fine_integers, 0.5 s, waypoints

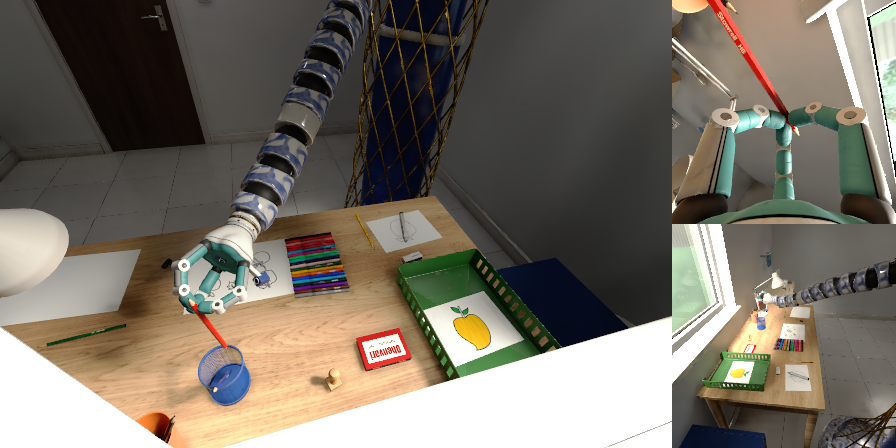R 1105 104 297, 96 28 -9, -7 50 86, 4, tips 0 -8 132, 12 7 132, -7 4 132. Camera 1209 386 686, -65 -35 -68, -50 86 4
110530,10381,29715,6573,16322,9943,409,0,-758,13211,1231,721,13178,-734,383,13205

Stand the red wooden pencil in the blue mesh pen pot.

110603,10349,19917,6576,16318,9937,0,0,-470,13018,859,493,12970,-336,185,12920
